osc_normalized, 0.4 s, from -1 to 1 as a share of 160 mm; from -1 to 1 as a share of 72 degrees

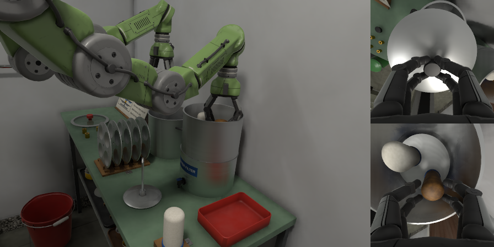R 630 -40 1039, 0 0 -100, 75 -67 0, 43, tips 18 -29 147, 18 30 147, -18 29 146, -18 -30 146. L 578 290 1112, 0 0 -100, 50 -87 0, 6, tips 19 10 145, 18 -12 145, -18 -12 145, -18 13 145. Base. Camera 95 -605 1319, 53 77 -36, 83 -55 6

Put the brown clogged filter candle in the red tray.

[0.000, 0.000, 0.000, 0.000, 0.000, 0.000, 0.48, 0.000, 0.031, 0.000, 0.000, -0.034, 0.000, 0.000, -0.039, -0.001, 0.000, 0.032, -0.001, 0.000, 0.000, 0.000, 0.000, 0.000, 0.000, 1.00, 0.000, 0.000, 0.000, 0.000, 0.000, 0.000, 0.006, 0.000, 0.000, 0.006, -0.001, 0.005, 0.000, 0.000, 0.000]
